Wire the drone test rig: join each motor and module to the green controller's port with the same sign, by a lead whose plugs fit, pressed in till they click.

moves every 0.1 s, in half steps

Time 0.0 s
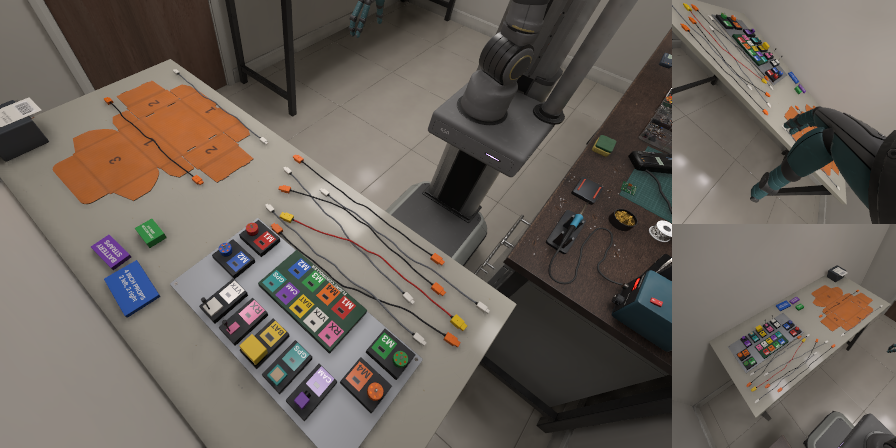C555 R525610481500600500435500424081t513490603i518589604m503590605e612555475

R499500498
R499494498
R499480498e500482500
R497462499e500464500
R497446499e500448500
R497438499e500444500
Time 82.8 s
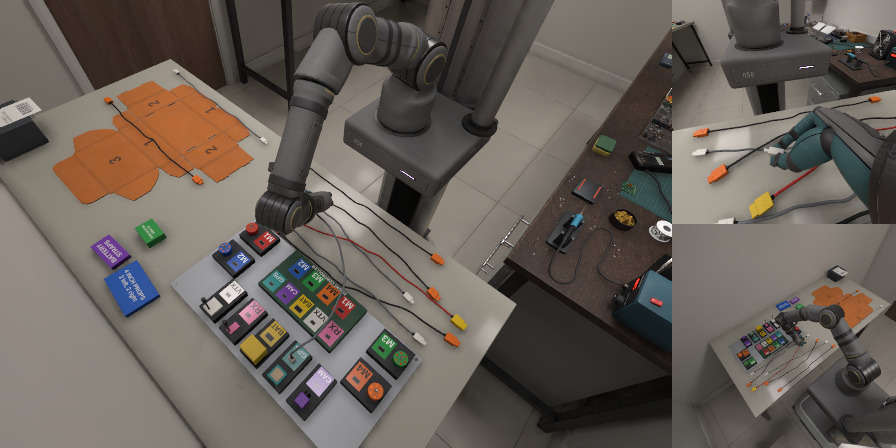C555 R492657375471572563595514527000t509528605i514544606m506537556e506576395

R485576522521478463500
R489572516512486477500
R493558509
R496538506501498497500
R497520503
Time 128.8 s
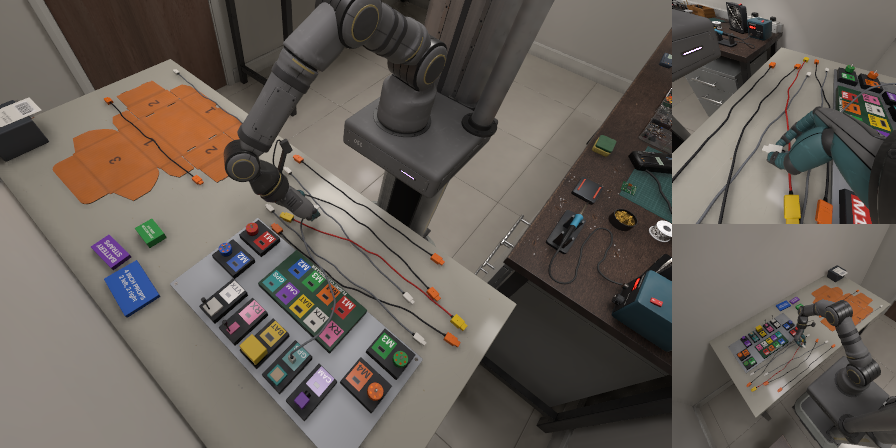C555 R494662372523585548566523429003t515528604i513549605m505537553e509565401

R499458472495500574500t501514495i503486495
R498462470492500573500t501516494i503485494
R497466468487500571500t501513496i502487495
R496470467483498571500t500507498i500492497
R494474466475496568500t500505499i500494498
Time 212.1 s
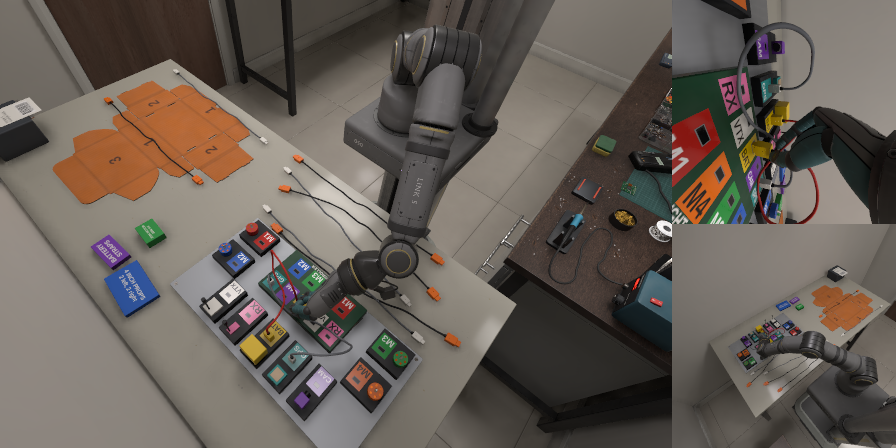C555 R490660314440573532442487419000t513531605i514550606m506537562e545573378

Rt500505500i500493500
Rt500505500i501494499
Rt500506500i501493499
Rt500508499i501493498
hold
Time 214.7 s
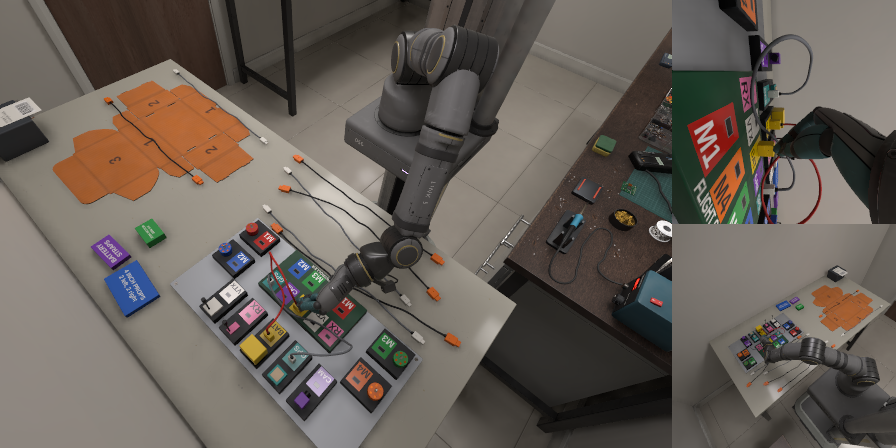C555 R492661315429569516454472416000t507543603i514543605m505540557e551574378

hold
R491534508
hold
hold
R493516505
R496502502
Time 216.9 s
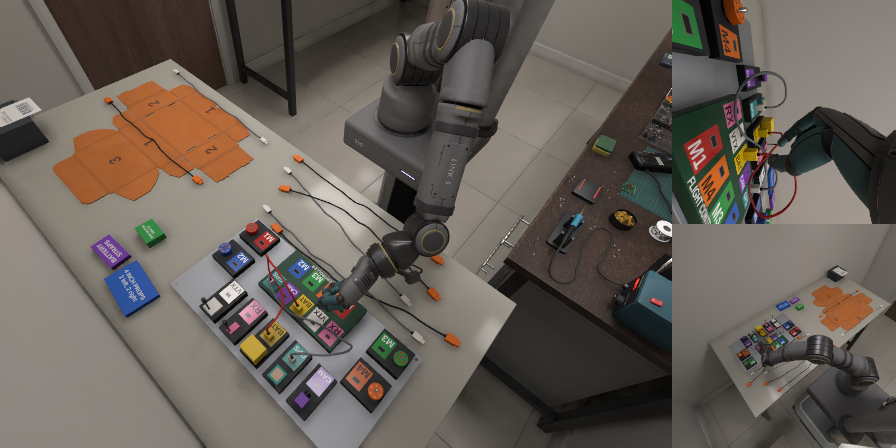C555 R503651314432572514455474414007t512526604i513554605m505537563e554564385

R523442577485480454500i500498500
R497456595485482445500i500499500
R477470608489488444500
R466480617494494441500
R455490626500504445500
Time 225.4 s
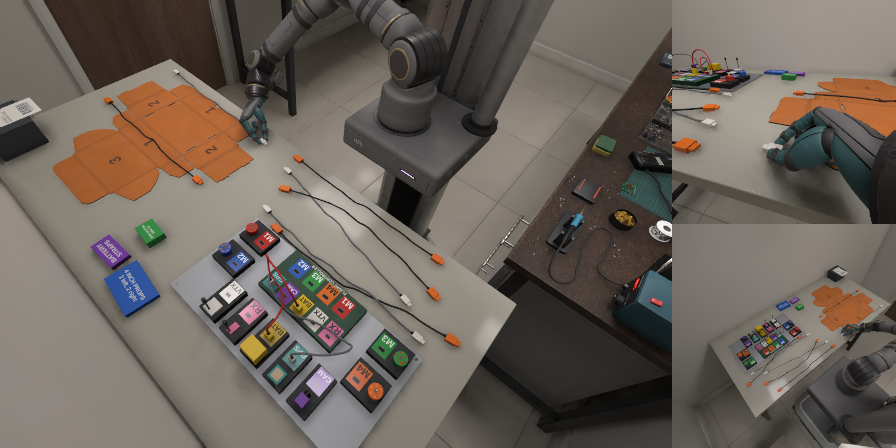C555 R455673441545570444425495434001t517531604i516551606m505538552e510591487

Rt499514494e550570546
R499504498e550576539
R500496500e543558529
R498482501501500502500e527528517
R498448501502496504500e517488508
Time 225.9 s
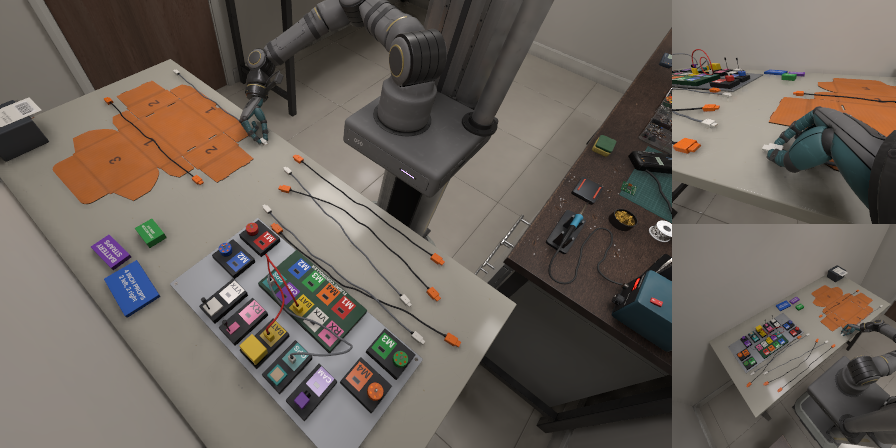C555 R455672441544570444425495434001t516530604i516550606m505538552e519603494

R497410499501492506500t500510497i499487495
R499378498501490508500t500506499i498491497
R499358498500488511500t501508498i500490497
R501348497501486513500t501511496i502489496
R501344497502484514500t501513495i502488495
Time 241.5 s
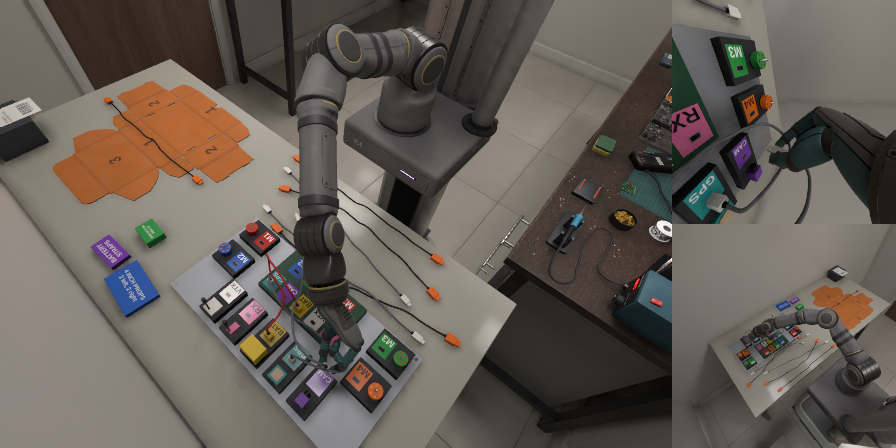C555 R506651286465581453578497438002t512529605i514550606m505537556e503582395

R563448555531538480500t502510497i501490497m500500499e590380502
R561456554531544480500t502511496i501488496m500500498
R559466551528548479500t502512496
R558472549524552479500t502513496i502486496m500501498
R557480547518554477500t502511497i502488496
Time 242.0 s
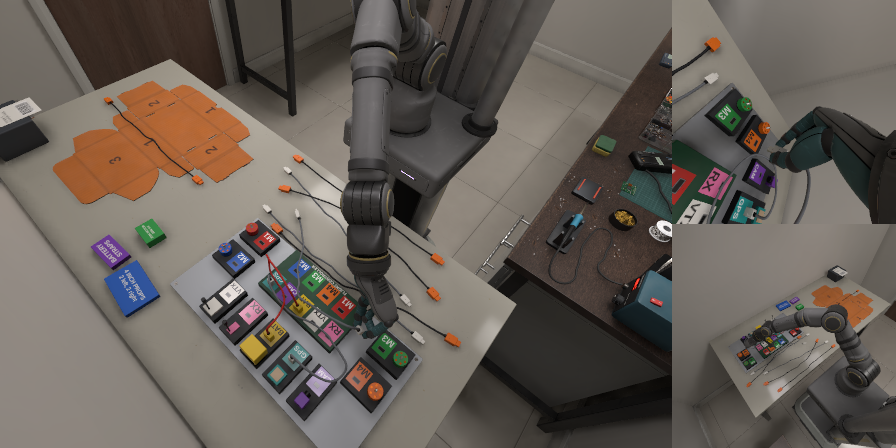C555 R520643298468593482555503417001t512530605i513550606m505537554e522560396

R557484545514556477500t502508498i502491497
R556488543509556474500t502507498i501493498m500499501
R555492542505556472500m500499502
R557496541500558470500
R557502541496558467500m500500502
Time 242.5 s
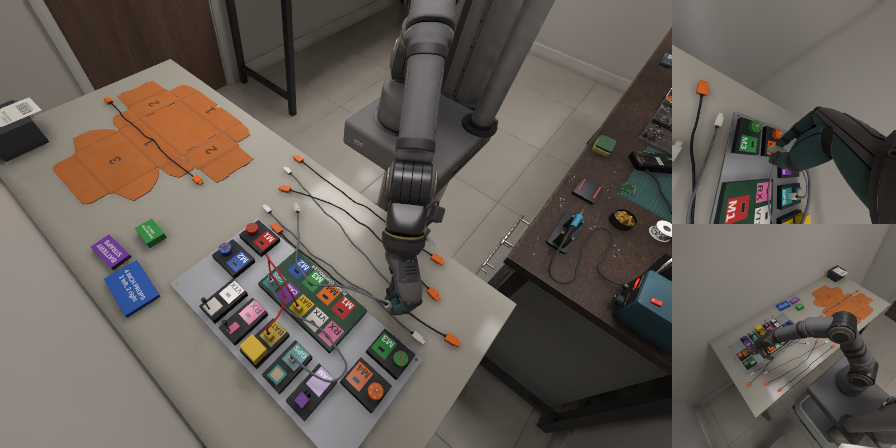C555 R532641308483598498518501402002t512529605i513551606m505537555e539551399

R556508539490558463500
R555514537485556461500
R552518534480552459500
R552522530477550458500
R549528529475548456500
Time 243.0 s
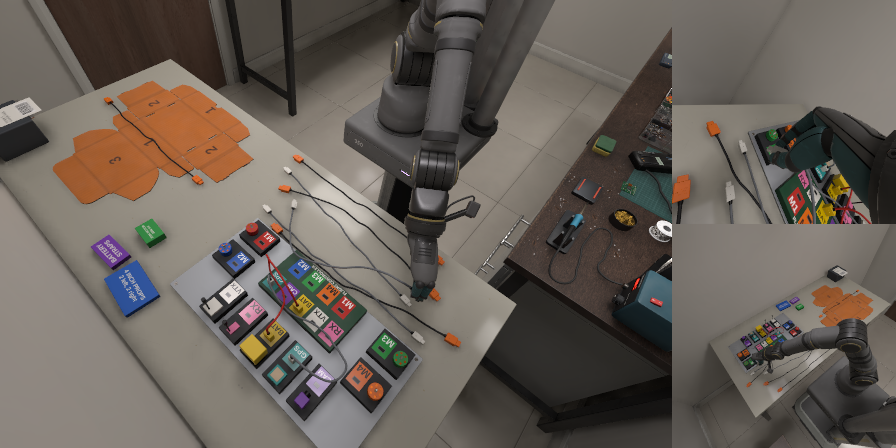C555 R545644315509599489477491403002t512529605i513551606m505537556e548547404

R548534525474548455500
R546542521473546453500
R545550518472542451500
R543560514472536447500
R543570510474530444500
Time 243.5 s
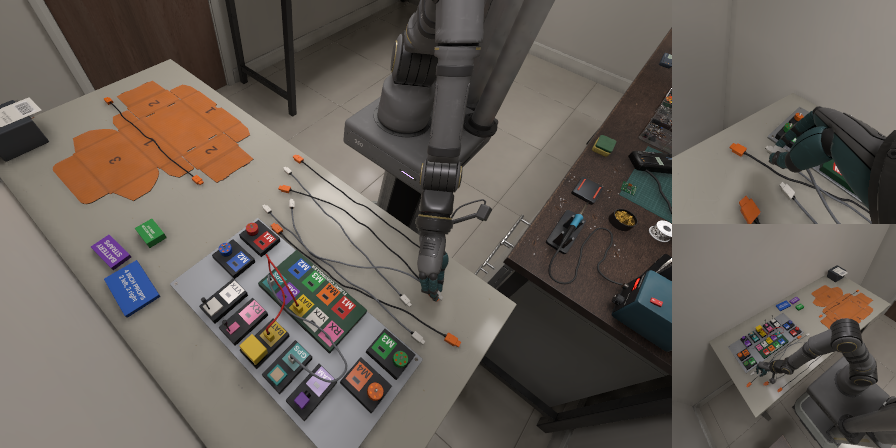C555 R556653318534587463444487418002t512529605i513551606m505537556e546551399

R539580505478522449500
R532584499483514460500t501508498i502491497
R521576498490506476500t501507498i502492497
R510560498494502487500
R504538500i500493498
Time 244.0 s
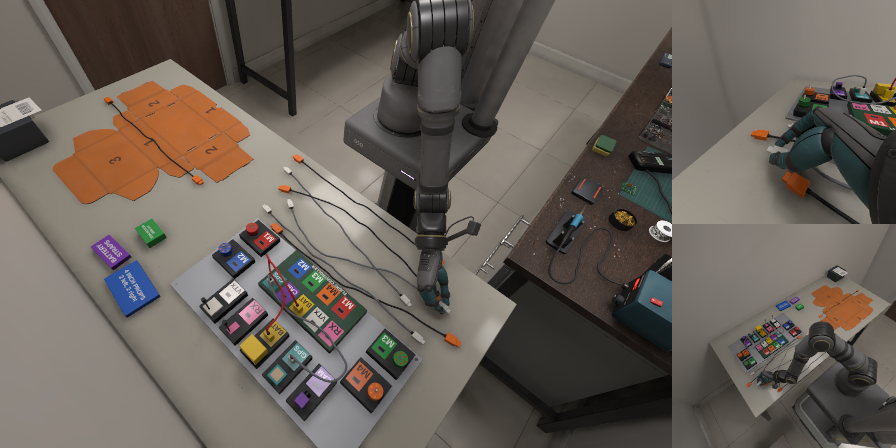C555 R563669318550571450433495426002t511529605i514550606m505537556e541565384

R500520500
hold
R498502501t501505499i501494499
Rt500502500i500498500
Rt500499500i501500500
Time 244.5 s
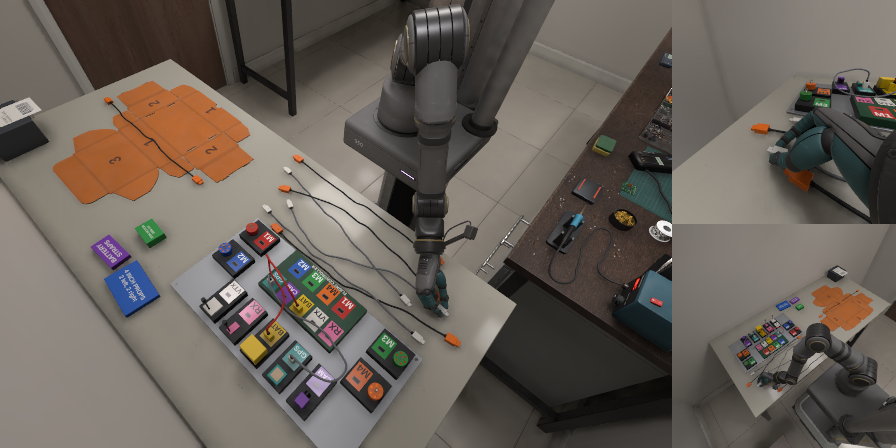C555 R563671318550570450433495426002t512529605i513551607m505537556e540568382

Rt500498500i500501499
Rt500497500i500501499
Rt500497500i500502500
Rt500494500i500505500m500500501
Rt500494500i500503500m500500502
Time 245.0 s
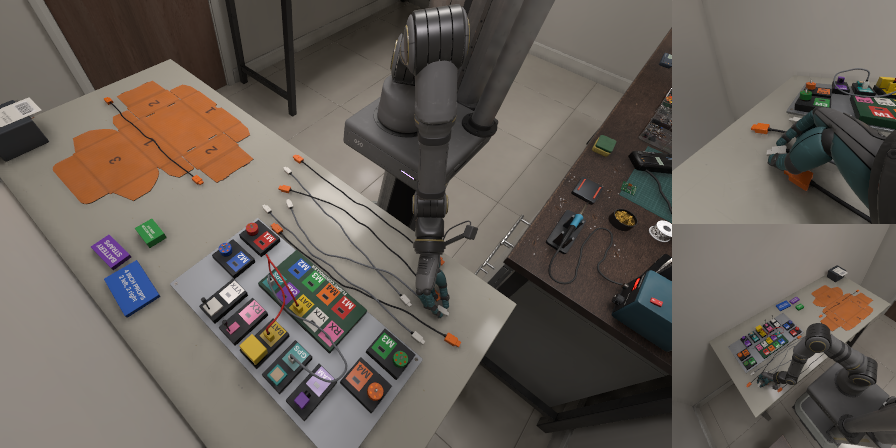C555 R563671318550570450433495426007t512526605i513554606m505537556e540568382

Rm500501503
Rt500497499m500501503
R498498501i499499499m500500502
R496492502m500500502
R493484505t501501500
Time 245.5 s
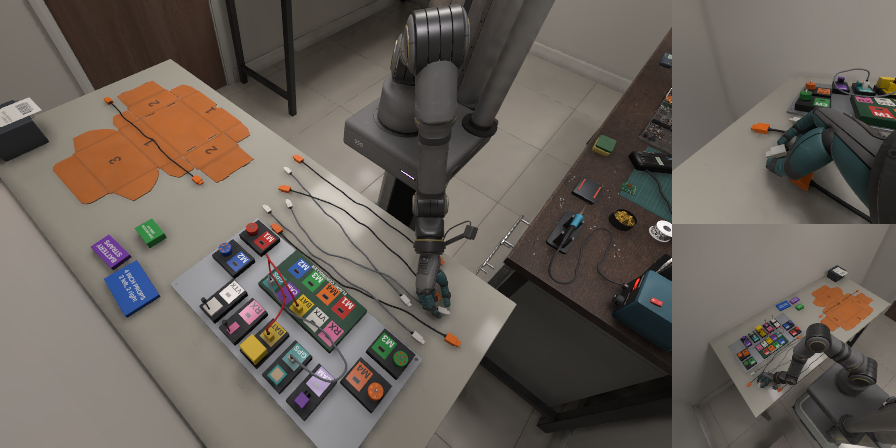C555 R563671318550570450433495426012t512521604i513555605m506538560e540568382

R487476510
R479472516t500502500m500500501
R472472521
R467474525
R471480523m500499501
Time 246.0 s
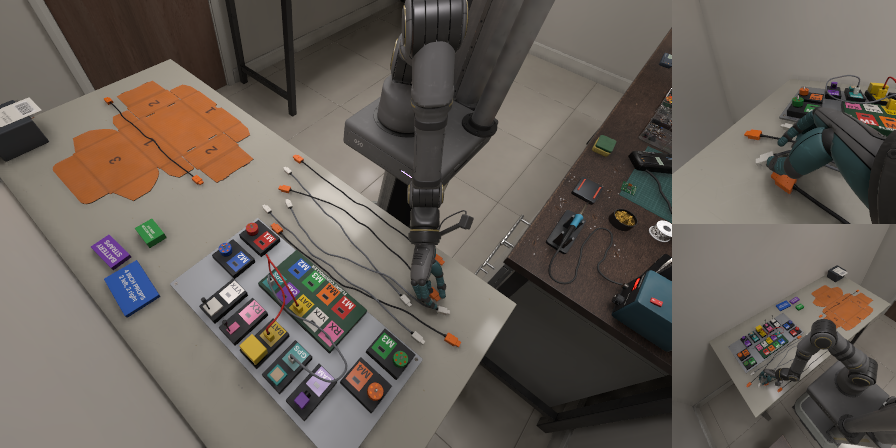C555 R559666321550570450433495426011t513523604i513555605m506538561e538563386

R476486519
R485492511
hold
hold
hold
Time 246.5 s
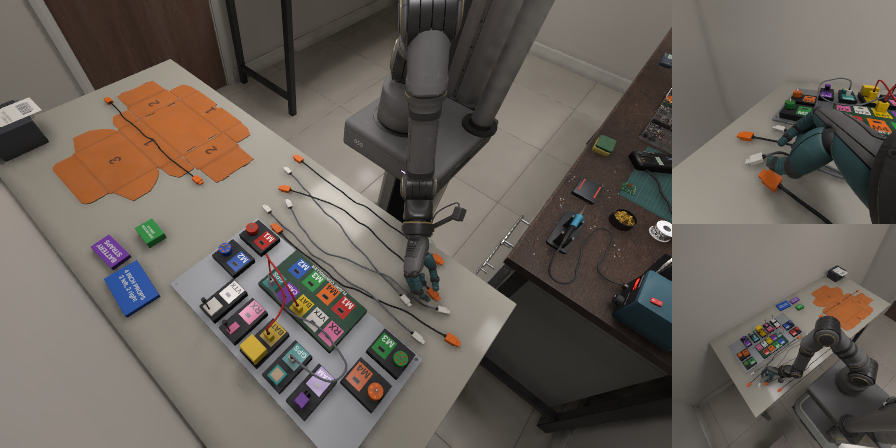C555 R556664323550570450433495426010t513523604i513555605m506537562e537561389

R496500495500494500500
R491502489500486500500t501503500i501497500
R487502484500474500500t500501500i500499500
R484502483500466500500t501503499i501496499
R487502484500460500500t500499500i500501500
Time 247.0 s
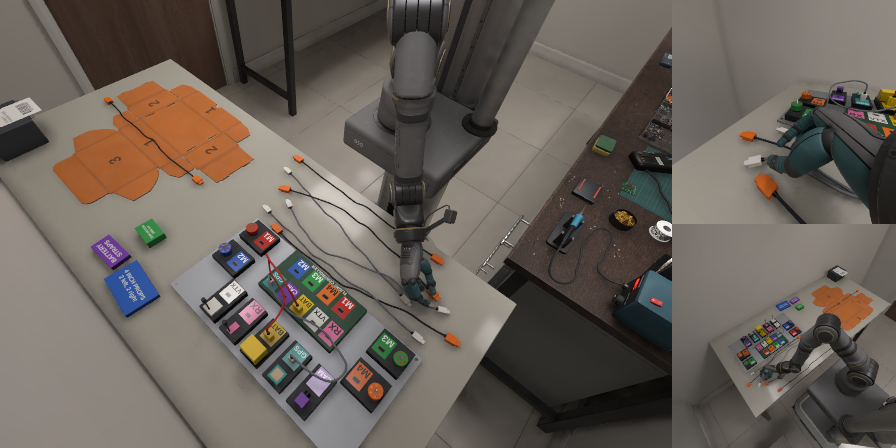C555 R555665321557570458445495417006t513526603i513552605m506537562e533562389

R490502487500458500500t500499501
R493504488500456500500e459518500
R497504488500458500500
R503508488500462500500
R510512489500468500500
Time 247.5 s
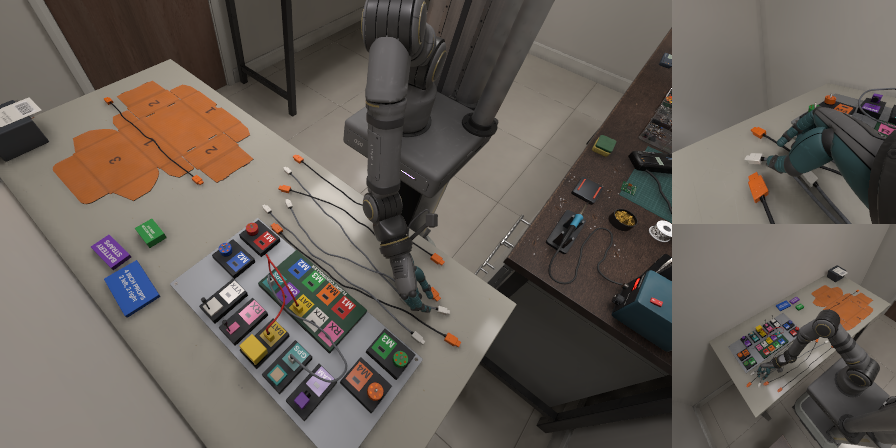C555 R555666319567570476471495404009t513524605i513554605m506537562e524565389

R521516489500478500500
R529520492
R530524494
R526526495
R516522497
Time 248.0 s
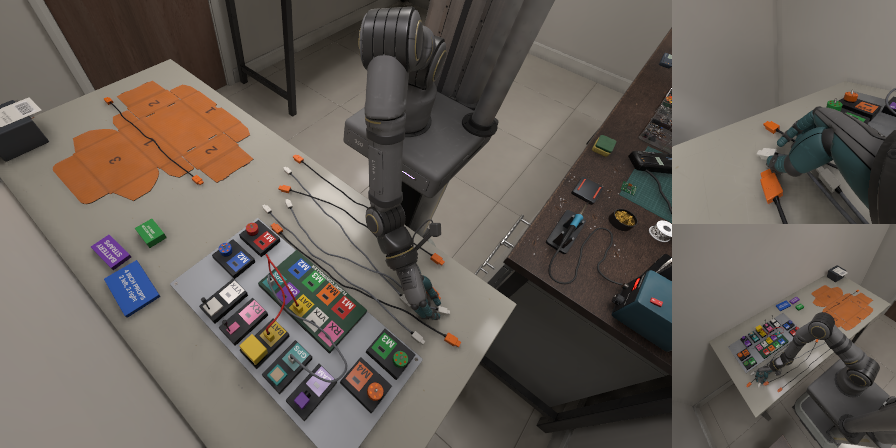C555 R560671317569570481479495402009t513524605i513554605m506537562e524571385

R511516500
R503508501
hold
Rt497499500
Rt497502500i500499500
Rt497504500i500496500
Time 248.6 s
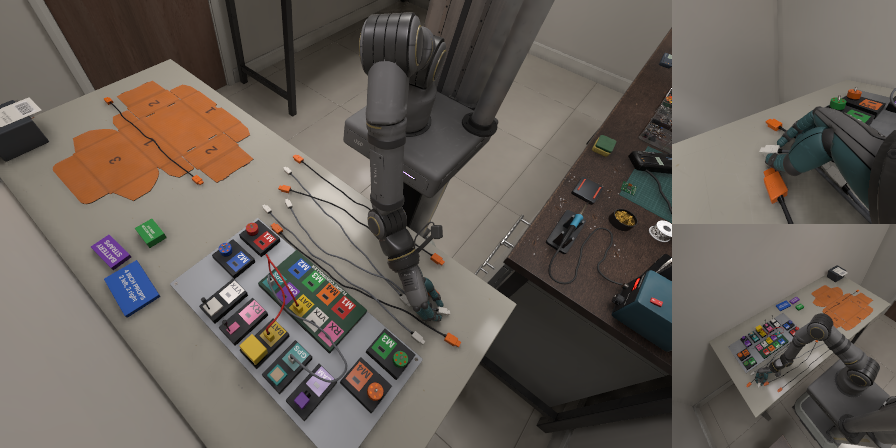C555 R561672317569570481478495402007t516525604i513554605m506537562e524572384

Rt497504500
R500504500t497505500i500496500
Rt497505499i500496500
Ri500497499
Rt498510496i502491497m500500498
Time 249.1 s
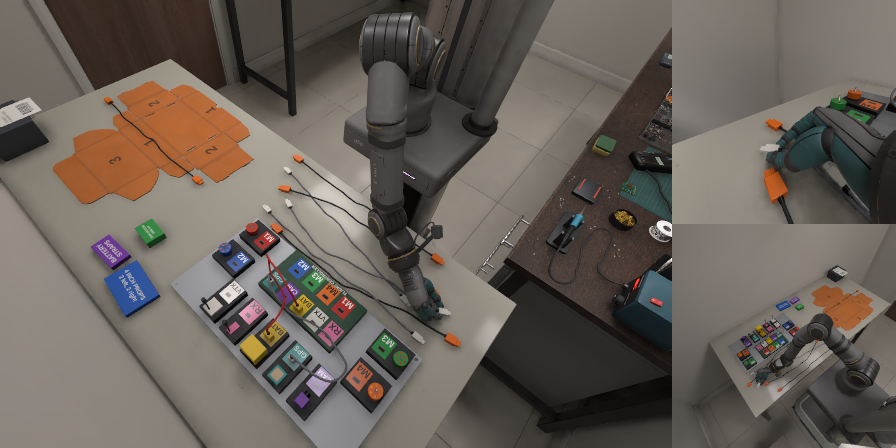C555 R561672317569570481478495403003t516528605i513551606m506537562e524572384

Rt499516494i503485494m500500497
Rt499517493i503484493
Rm500500497
hold
Ri502484494m500500497
hold
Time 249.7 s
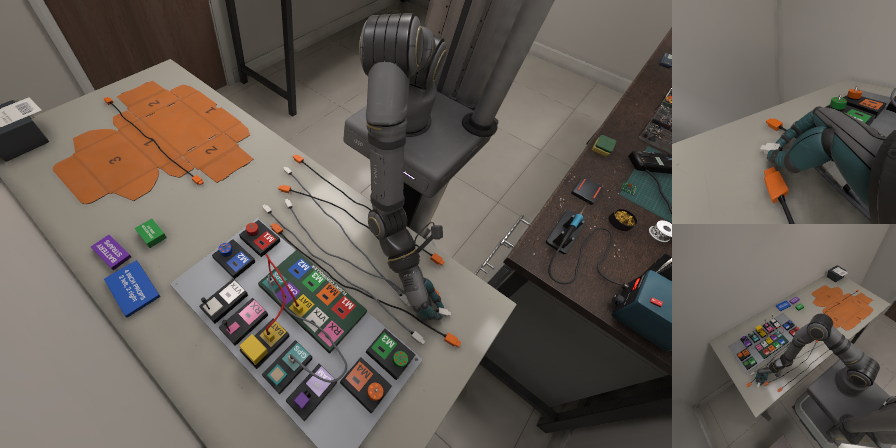C555 R561672317569570481478495402001t516530604i514550605m506537557e524572384

hold
R497488499497496503500m500500498
R495472498493494509500
R484446494484486522500t499513496i501486495m500500498
R473428488478480536500t500508498i500491497m500501498
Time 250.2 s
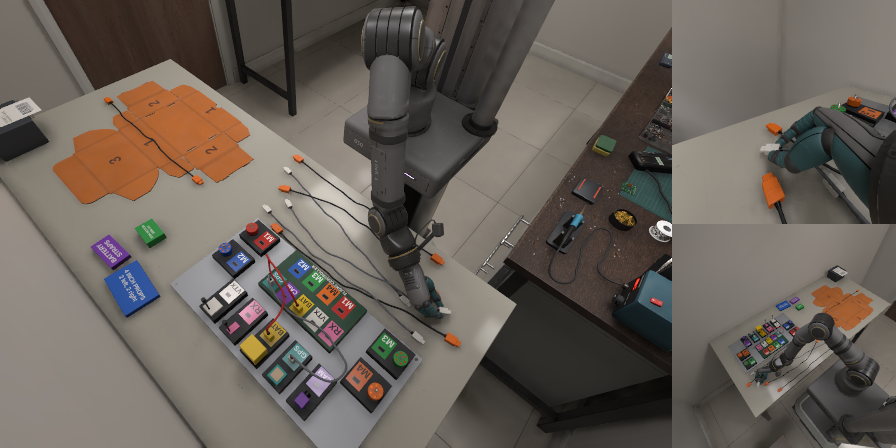C555 R560669316566573481482491402001t515530604i514550605m506537554e525569386

R458422479472474547500t500506498i500493497
R449428472468472553500
R439438470467470556500t501507498i501493498
R436448467468470557500
R432456464471470558500
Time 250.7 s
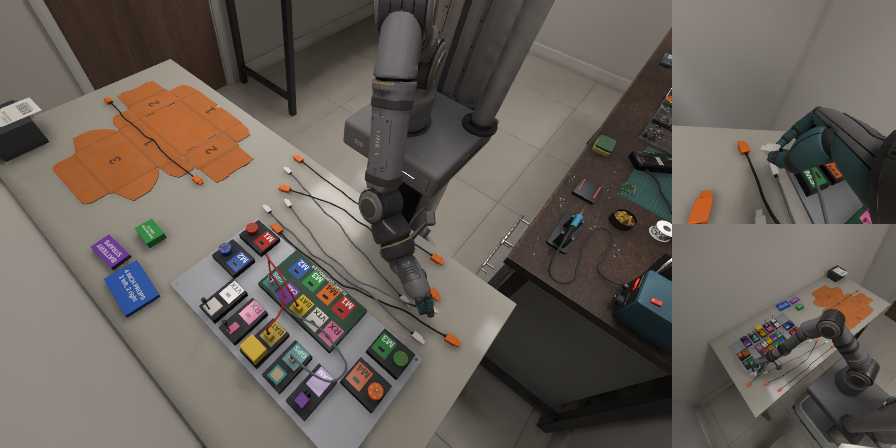C555 R549655311540588474510468406002t515529604i513550605m506538553e529560392

R429464461473470559500t500508498i501492498
R426470460474470561500
R423476459474470561500t501510497i502490497
R421482458477472562500t501512496i502488496
R419488454479472562500t501513495i502487495
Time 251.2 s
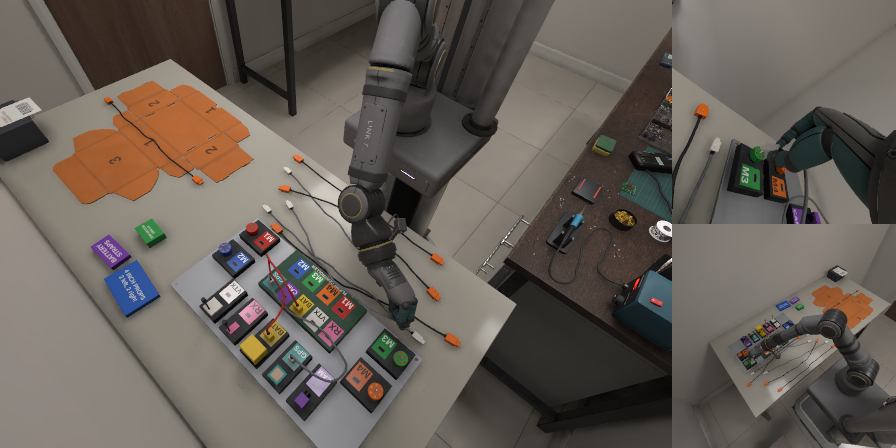C555 R533649302506592462546463419002t516529605i513550605m506538553e529559392

R416496451482474564500t500515494i502485494
R412502449485474565500t500516494i503484493
R406514445487476566500
R402526440488478564500
R408540439491484550500
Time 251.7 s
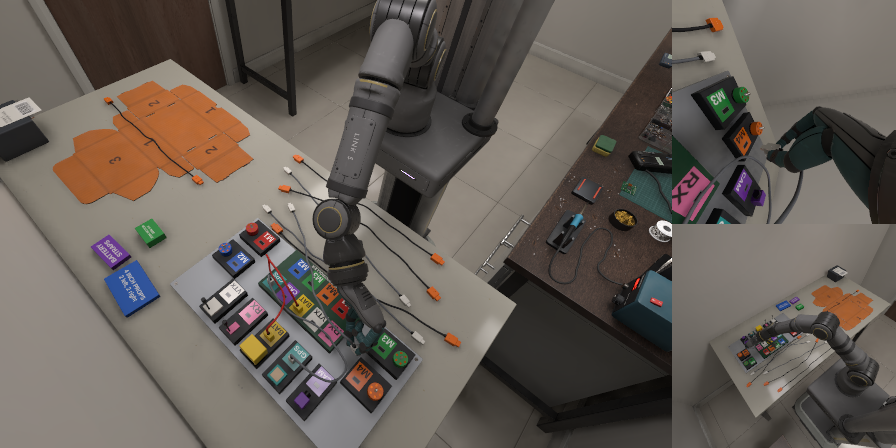C555 R513650290472582450573484433001t516530604i513549605m506538553e527566387

R422550445495492533500
R444550457
R463542470498500505500
R481528482
R490516491498500501500t498512496i502489496
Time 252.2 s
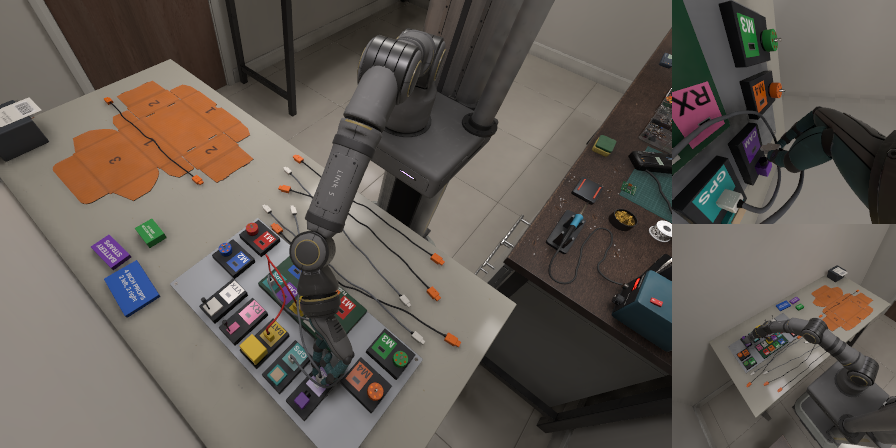C555 R501659281463576447577493437001t516530604i513549605m506538553e524580380

Rt497507498i501494498
hold
Ri501493498
hold
hold
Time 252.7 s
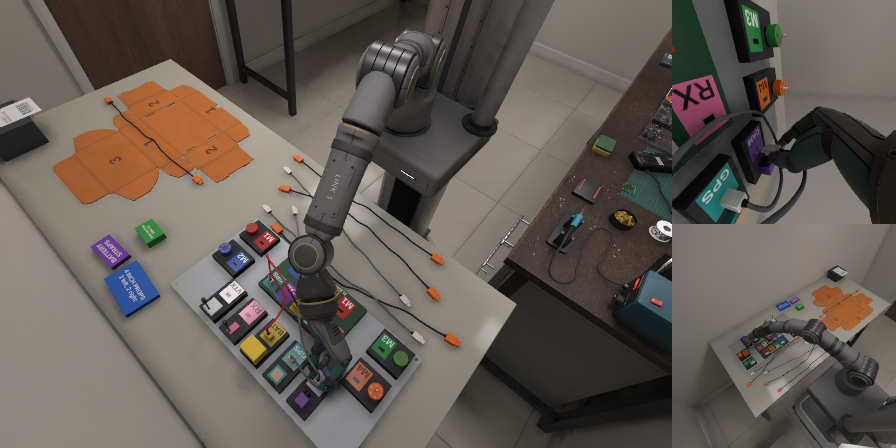C555 R501660280463576446577493437002t514529604i513550605m506538553e524581379

hold
hold
hold
hold
hold
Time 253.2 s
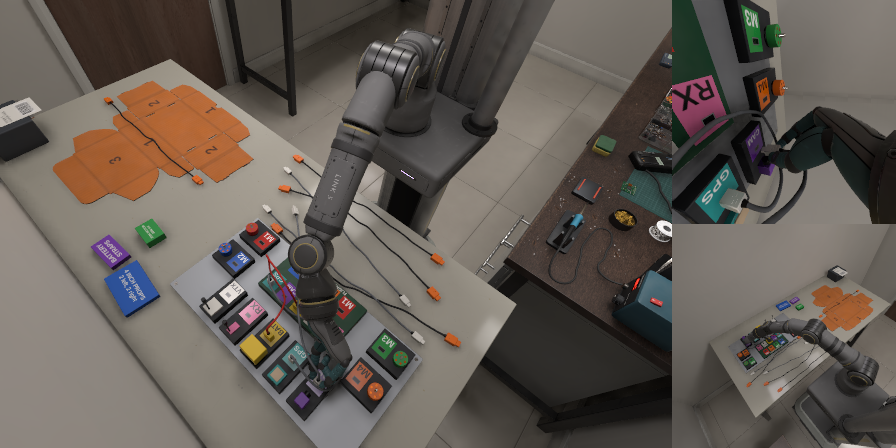C555 R501660280463576446577493437002t514529604i513550605m506538553e524581379

hold
hold
hold
R497500499504500494500
R497500499507500491500
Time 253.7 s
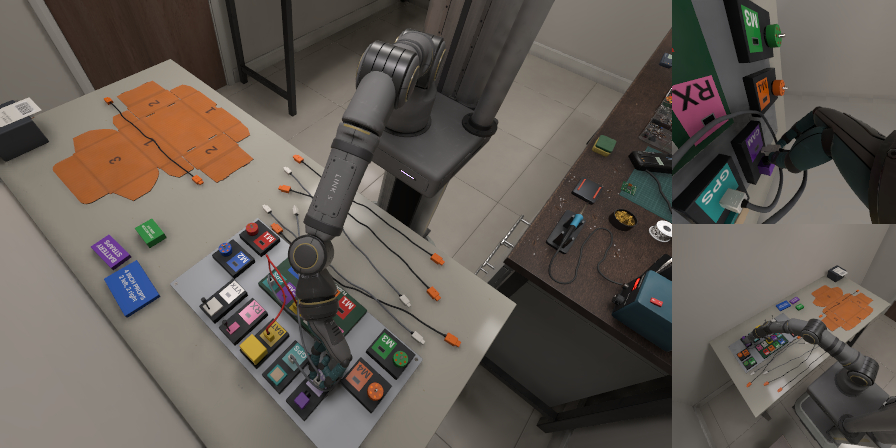C555 R501660280463576447577493437002t514529604i513550605m506538553e524582379

R495502498512498486500
R496504500512498486500
R496504500509498490500
R498506501504500494500
R498506501
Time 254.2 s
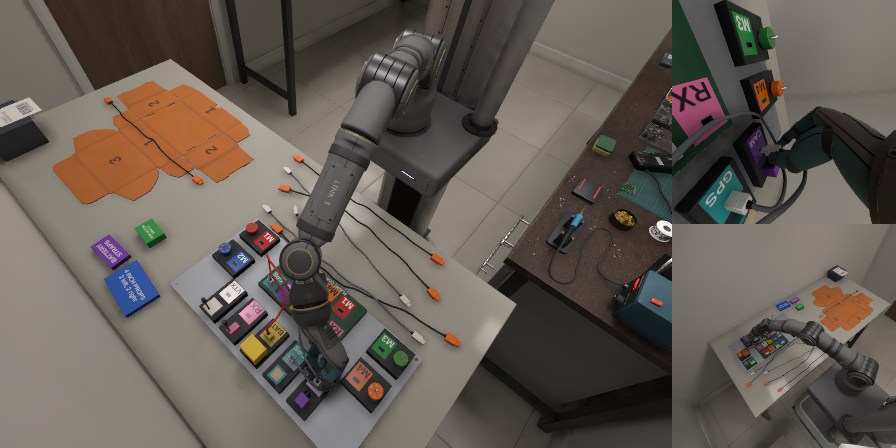C555 R500662280470582452577491437002t514529604i513550605m506538553e524585378

R499508503499502498500
R499508503497502497500
R496510502496504495500
R496508502t500509497i501491497
Rt501511497i502490497
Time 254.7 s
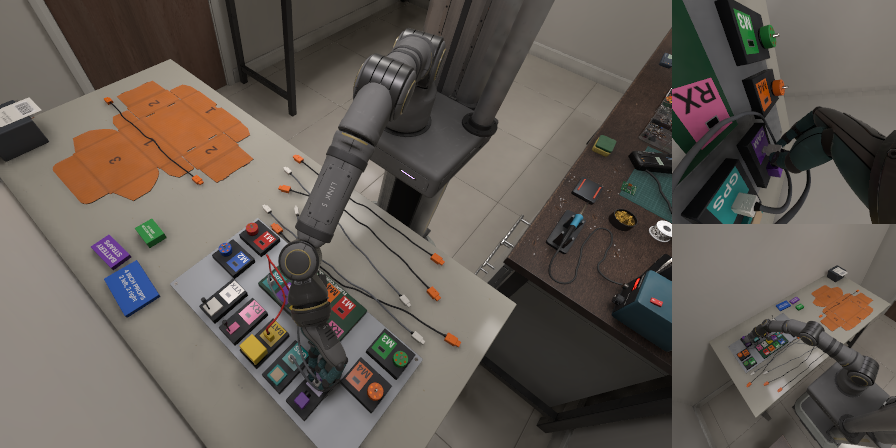C555 R500663280471582451576488436002t512530604i513550605m506538553e523586378

Rt502512496i502488496
Rt502514495i502486495
Rt502515494i502484494
Rt502517493i503483493
hold
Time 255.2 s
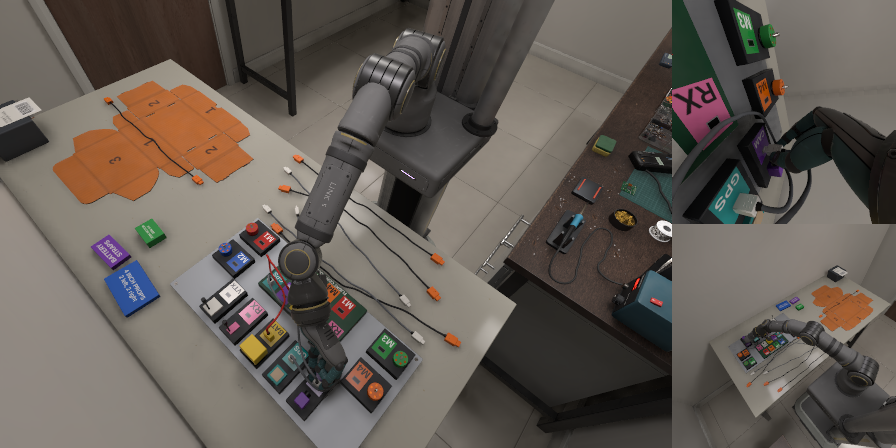C555 R500663280471582450576488436001t512531604i513551605m506538553e523586378

hold
hold
hold
hold
hold
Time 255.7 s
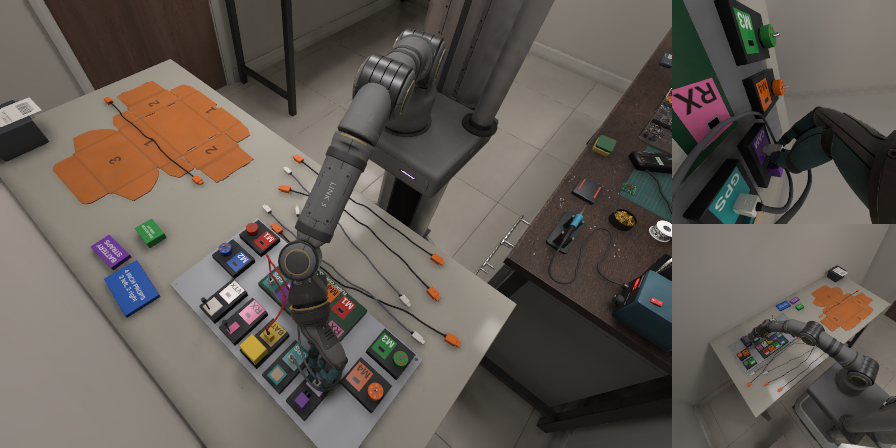C555 R500663280471582450576488436001t512531604i513551605m506538553e523586378

hold
hold
hold
R498508501493506503500t503519492i504480491
R497514503487510506500t504523490i505477489
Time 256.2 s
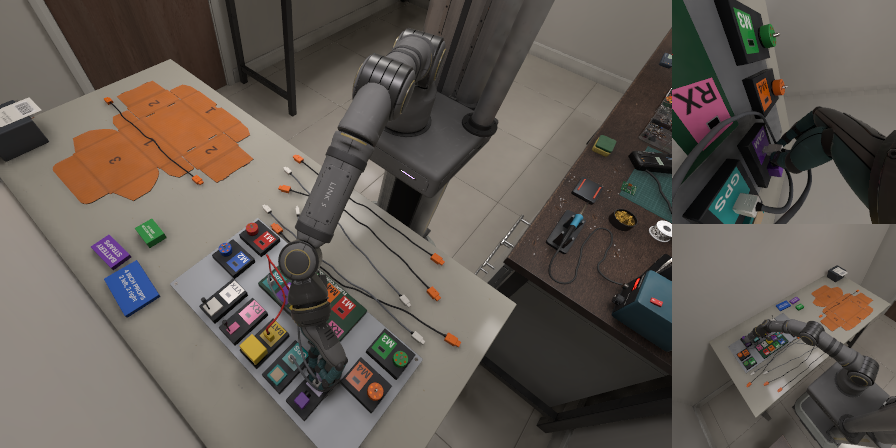C555 R500663280471581450575487435001t512531604i513550605m506538553e523586378

R494516507486510502500i505476489
R492518508488508497500
R490516507491504493500
R492514506494502492500
R493512505
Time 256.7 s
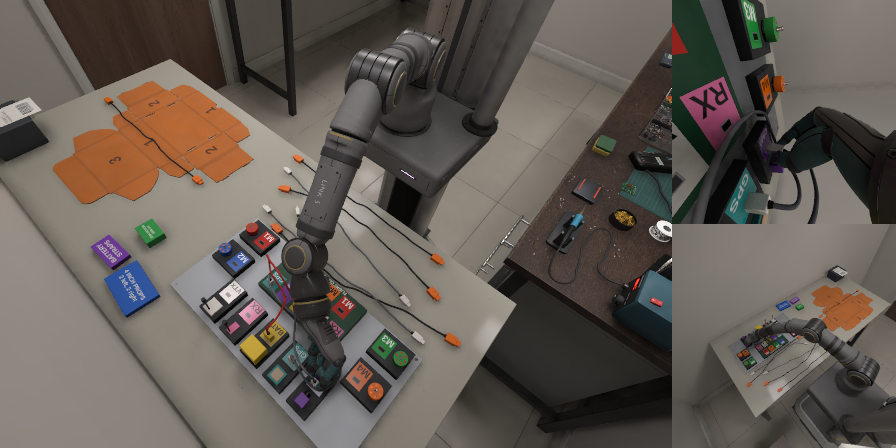C555 R499664281469577444572480433000t511532604i513551605m506538553e519585380

hold
R496512502503500503500
R498512501505500507500
R499512498508500508500
R499512498508502508500
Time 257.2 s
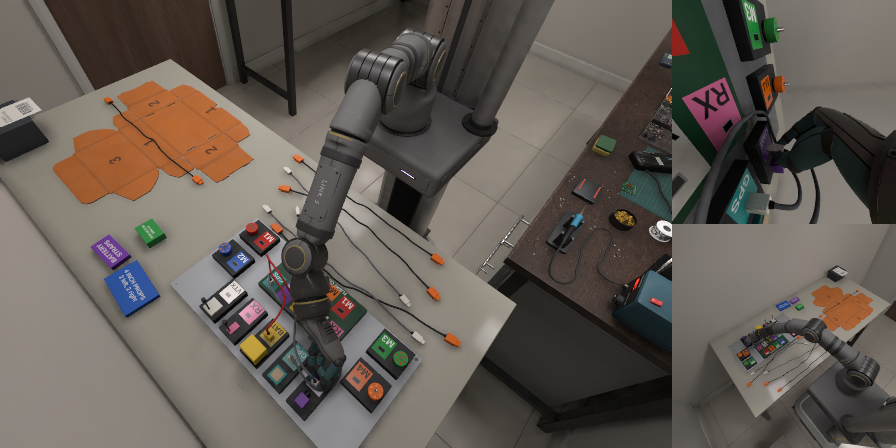C555 R500664281468577445572481433000t510532603i513551605m506538553e520585380

hold
hold
R496512502503500501500
hold
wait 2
R497514503504496509500
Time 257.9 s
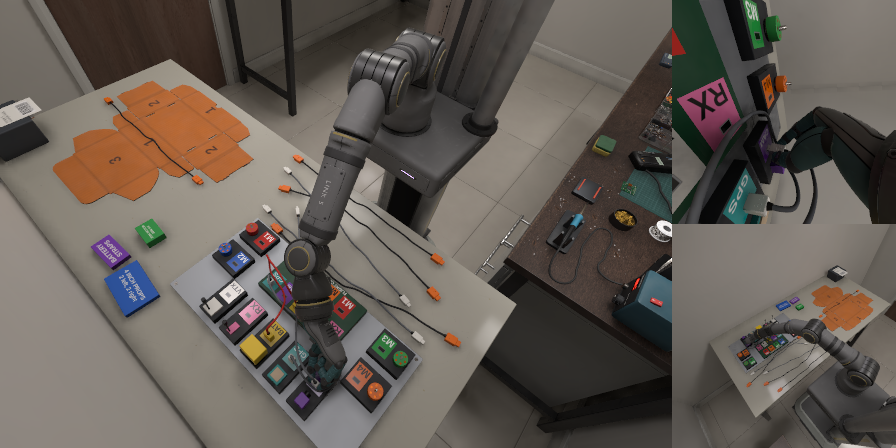C555 R500665281467577446572484432000t510532603i513551605m506538553e521585380

R499516503506494519500
R498516501507494521500
R498516501507496517500
hold
R496516502506500504500
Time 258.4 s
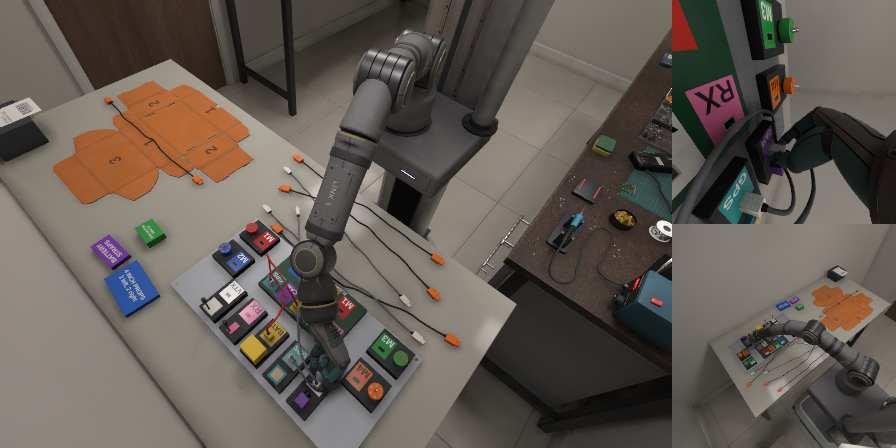C555 R500665280460575447575494434000t510532603i513551605m506538553e523584379

R494516502503500501500
R493514503499500498500
R491514504498500496500
R493514503
R494514502503502501500
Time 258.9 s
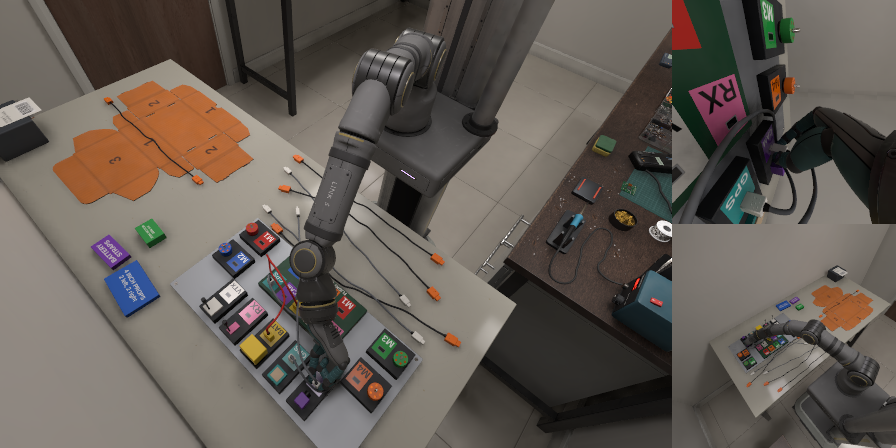C555 R500665281461575446575492435000t509532603i513551605m506538553e522585379

R494514502505502502500
hold
hold
hold
R494514502503500501500
hold
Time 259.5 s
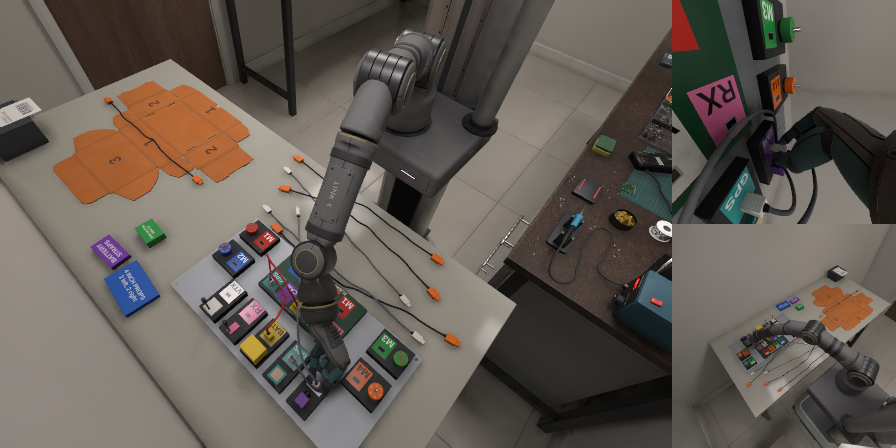C555 R500665281460575448575494434000t509532603i513551605m506538553e523584379

hold
R496514506490502502500
R495516509480504504500
R493516509479504502500
R491514508485504500500t506521491i504476489
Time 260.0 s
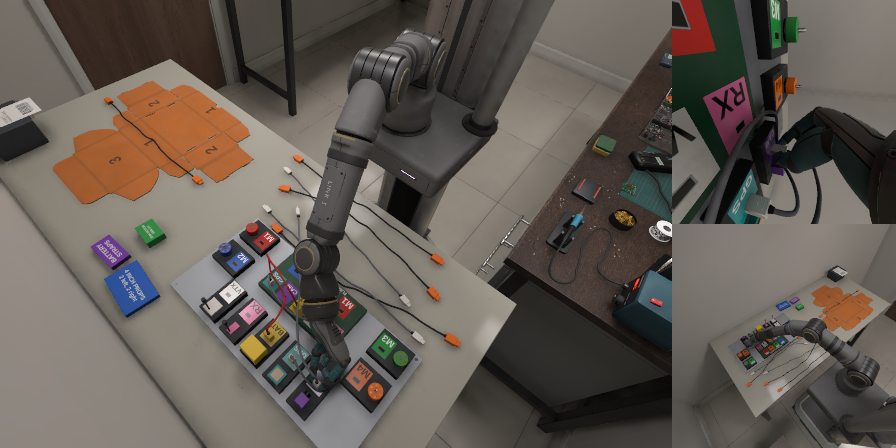C555 R500666281459570442574489434000t509533603i513551606m506538553e520584380

R491512508492502497500
R490512507
hold
R493512505503500501500
R493512505504500505500
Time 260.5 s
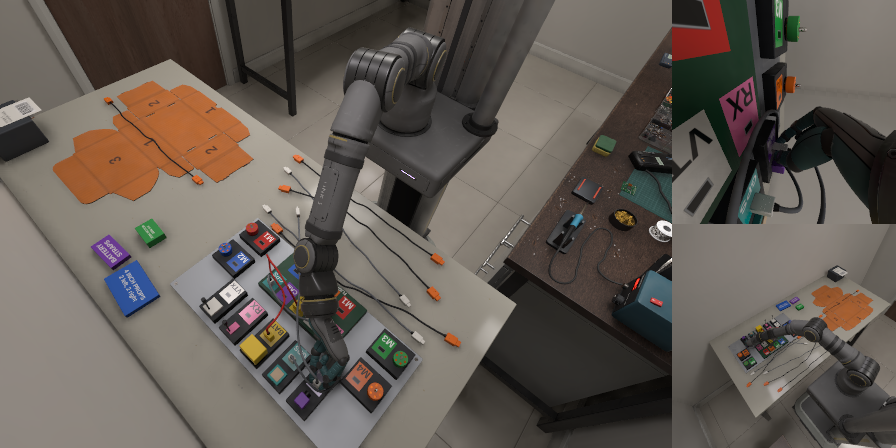C555 R500666281459568439574485434000t509535603i515553606m506538553e519585381

R495512504506500504500
hold
hold
hold
R494506502t506517493
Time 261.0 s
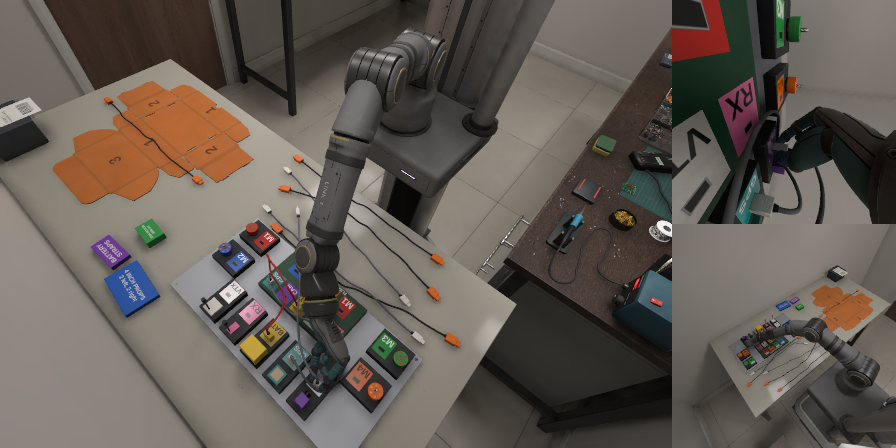C555 R500666281458568440574487434000t508535603i515553606m506538553e519584380

R496502502t506511495i501480492m500499502
R498498501t505499500i500491497m500500505
R498492501t504491501i499500499m499499509
R498480496504494498500t504491502i500502500
R499468494505486496500t503492501m500500504
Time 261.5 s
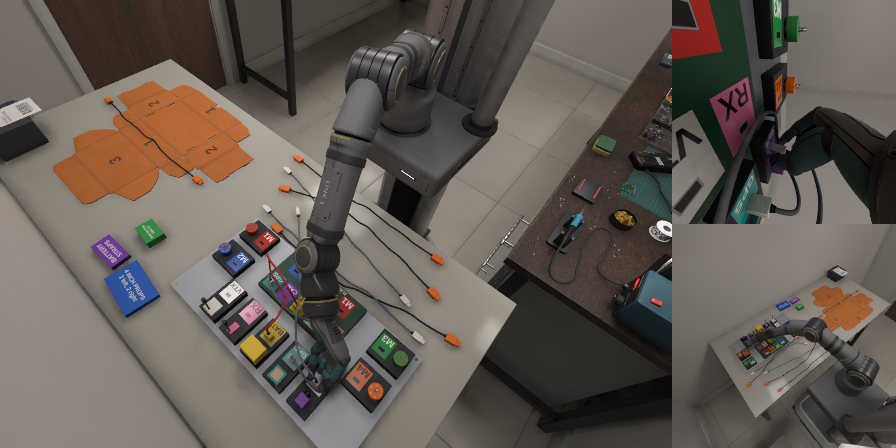C555 R500665281459569441574488434005t512527604i513554605m505536561e520584381

R499466494506480493500t501497501i499501500m500500502
R499472498508480492500
R498486501506486493500
hold
hold
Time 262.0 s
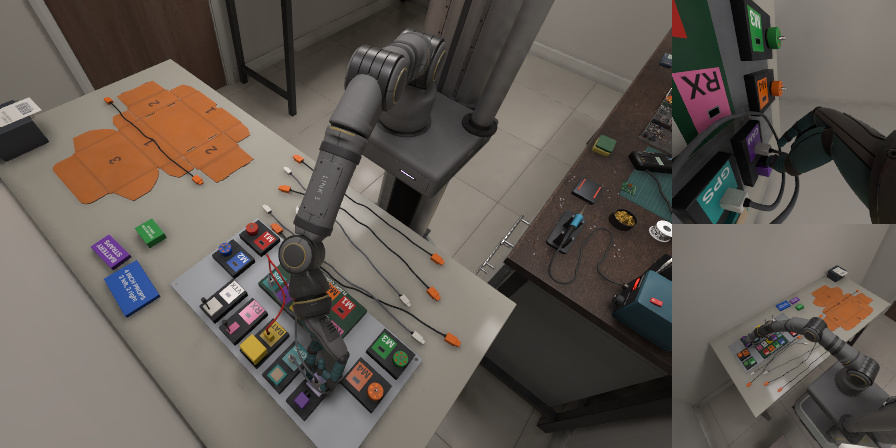C555 R500661280469573439581487442009t513524605i513555605m505536563e520584381

hold
hold
Rt500507500i501495500
hold
Rt499507500i500494500
Rt499506500i500494500
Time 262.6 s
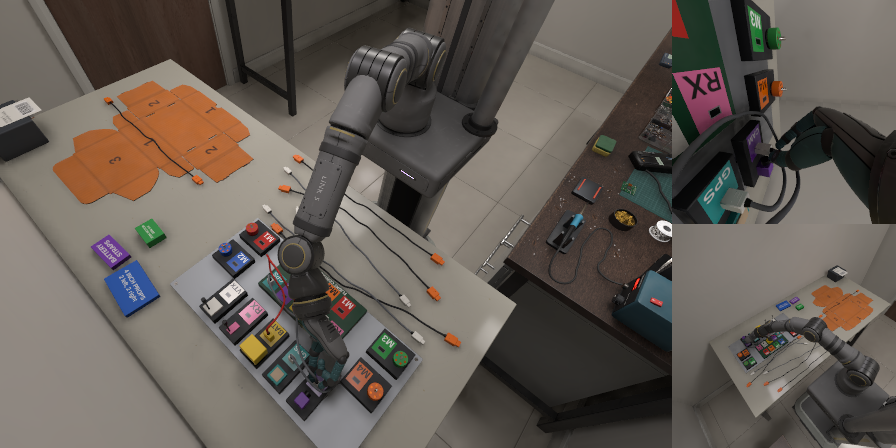C555 R500661280469573439581487442000t513531605i513549606m505536563e520584381

Rt500506500i501494500
Rt500507499i501494499
R498502501t500508499i501493499
R498510501500498500500
R496518502499498498500t500507498
